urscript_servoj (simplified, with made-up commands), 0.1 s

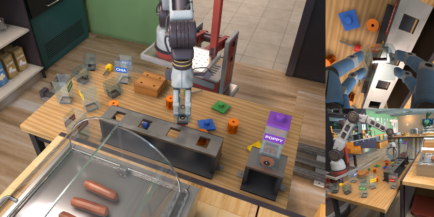R joints -32 28 92 2 55 5, 811 326 175, 6 7 -100, 89 44 8, 51, tips 18 -34 146, 18 33 146, -18 33 146, -18 -34 146. Torso joints 323. Base. Camera 1538 699 865, -65 -40 -65, -52 86 -1
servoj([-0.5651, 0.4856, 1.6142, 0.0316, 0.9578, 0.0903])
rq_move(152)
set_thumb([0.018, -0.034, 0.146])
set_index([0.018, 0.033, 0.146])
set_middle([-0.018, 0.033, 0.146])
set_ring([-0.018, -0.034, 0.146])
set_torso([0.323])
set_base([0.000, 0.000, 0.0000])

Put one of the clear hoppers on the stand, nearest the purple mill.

servoj([-0.5967, 0.5456, 1.5018, 0.0370, 0.9914, 0.2956])
rq_move(182)
set_thumb([0.018, -0.002, 0.134])
set_index([0.018, -0.012, 0.126])
set_middle([-0.018, -0.013, 0.126])
set_ring([-0.018, 0.013, 0.125])
